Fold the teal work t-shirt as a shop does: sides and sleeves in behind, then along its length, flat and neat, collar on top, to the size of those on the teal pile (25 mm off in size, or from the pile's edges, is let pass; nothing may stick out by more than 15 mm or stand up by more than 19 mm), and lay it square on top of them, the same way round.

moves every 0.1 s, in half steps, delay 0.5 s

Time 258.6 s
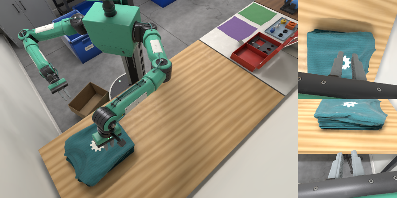C559 R348736398555549433429485431018e265701511 L436699307484596479423475441018e499666392

R516498495514500507500 L495516518504498496500
R523496491518500509500 L491520523506498494500
R529496490521500511500 L488524529508498492500
R529496490525500513500 L488526533508498492500
R529498490525500513500 L488528535508498492500
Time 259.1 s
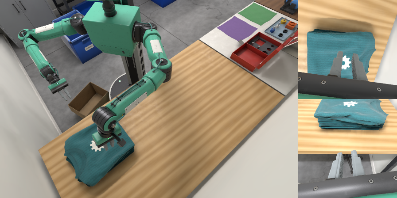C559 R348736398555549433429485431018e265701511 L436700308485597479424475441030e499666392

R531498490525498513500 L488528533510498493500
R531496490525498513500 L486528535510498493500e484504497
R529496490525500513500 L486528535508498492500
R529496490525500513500 L486528535508498492500
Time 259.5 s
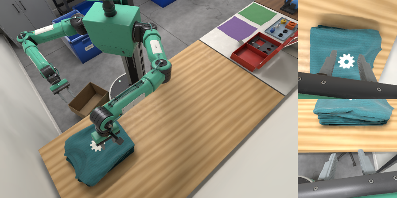C559 R352736396552561440430490429045e266700502 L434704312489598483424481438045e499667392

R531496490525500513500e536470426 L486530535511496491500
R531496490525500513500e540468426 L486528533511496491500
R529494490525500515500e542474430 L486526533508498492500
R527494492525500515500 L488526535510498493500
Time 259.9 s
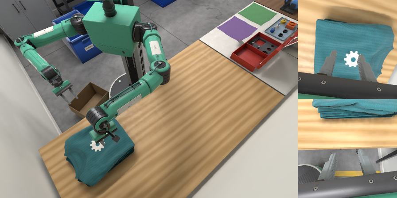C559 R359735393546576454431497427045e271697487 L431711319495599490424490436045e498668391

R529492492525500513500 L486526535510498493500
R529496492525500513500 L486530535508498492500
R529494490525498513500 L486528533508496492500
R529494492525498513500 L486526533510496493500
